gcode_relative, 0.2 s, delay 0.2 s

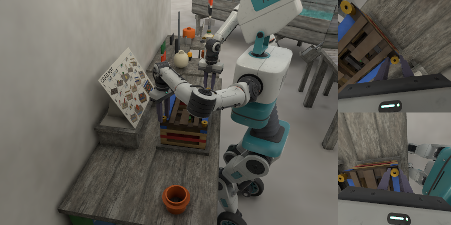R 308 7 185, 0 1 -100, -99 -10 0, 28. L 379 377 185, 0 0 -100, 19 98 0, 36. Base. Camera -157 1178 900, 43 -69 -58, -85 -53 -1

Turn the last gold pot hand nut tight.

T1 G91 G1 X0.0 Y0.0 Z0.0 A0.0 B0.0 C3.2 S39.4
T2 G91 G1 X0.0 Y0.0 Z0.0 A0.0 B0.0 C3.2 S38.9
